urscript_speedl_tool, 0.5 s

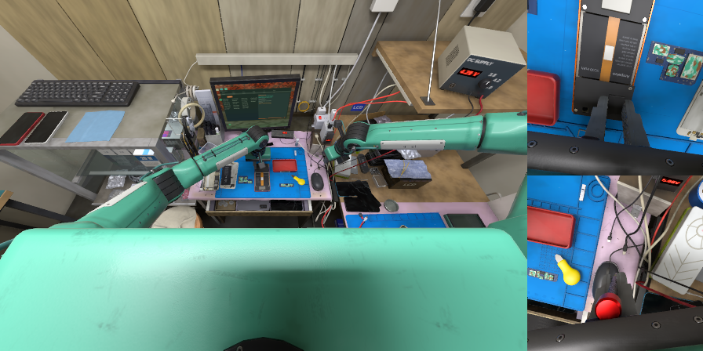R 275 627 434, -10 96 24, 92 0 38, 6. L -28 733 470, -1 100 -1, -100 -1 -2, 19. Base. Head 0 60. Camera 765, 0 87 49, 100 0 0

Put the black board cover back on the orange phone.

speedl(in_tool([0.000, 0.000, 0.000, 0.00, 0.00, 0.00]), a=5) # right
rq_move(255) # right
speedl(in_tool([-0.004, -0.004, 0.009, 0.00, 0.00, 0.00]), a=5) # left
rq_move(234) # left
set_base([0.000, 0.000, 0.000])
set_head([0.00, 0.00])
